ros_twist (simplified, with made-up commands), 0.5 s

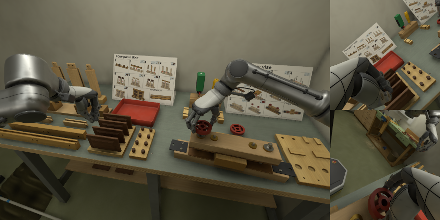R 597 -159 983, 0 -1 -100, -26 97 -1, 65, tips 12 11 134, 25 92 136, 7 92 135, -11 44 68. L 573 240 1053, 0 0 -100, -94 34 0, 0, tips 18 -45 134, 26 -55 135, 6 -53 135, -11 -45 65. Base. Head -1 37. Camera 143 -2 1414, 79 -2 -61, -2 -100 0

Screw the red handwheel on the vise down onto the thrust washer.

right_twist: {linear: {x: -0.002, y: 0.000, z: -0.001}, angular: {x: 0.00, y: -0.01, z: -1.94}}
right_gripper: {position: 0.049}
right_thumb: {thumb_x: 0.001, thumb_y: 0.005, thumb_z: 0.000}
right_index: {index_x: 0.001, index_y: -0.005, index_z: 0.000}
right_middle: {middle_x: 0.000, middle_y: -0.003, middle_z: 0.000}
right_ring: {ring_x: 0.000, ring_y: 0.002, ring_z: -0.010}
left_twist: {linear: {x: 0.000, y: 0.000, z: 0.000}, angular: {x: 0.00, y: 0.00, z: 0.00}}
left_gripper: {position: 0.000}
left_thumb: {thumb_x: 0.000, thumb_y: 0.000, thumb_z: 0.000}
left_index: {index_x: 0.000, index_y: 0.000, index_z: 0.000}
left_middle: {middle_x: 0.000, middle_y: 0.000, middle_z: 0.000}
left_ring: {ring_x: 0.000, ring_y: 0.000, ring_z: 0.000}
cmd_vel: {linear: {x: 0.000, y: 0.000}, angular: {z: 0.002}}
head: {pan: 0.00, tilt: 0.00}
